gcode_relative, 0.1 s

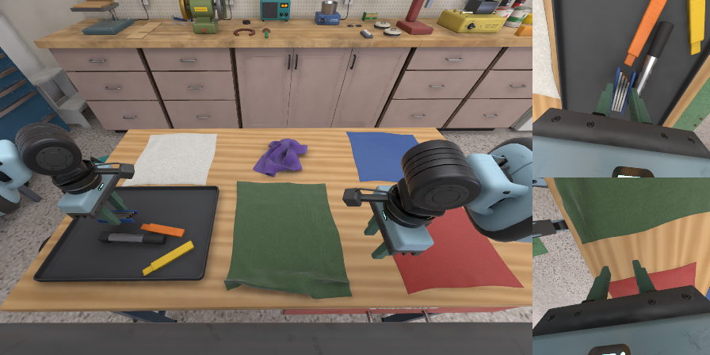R 348 -225 950, 0 -1 -100, 100 -1 0, 40. L 433 363 922, 0 0 -100, -100 -1 0, 27. Base. Head 0 49. Camera 168 0 1358, 66 0 -75, 0 -100 0

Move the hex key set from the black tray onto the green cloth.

T2 G91 G1 X-1.6 Y-12.6 Z2.4 A0.0 B0.0 C0.0 S0.0
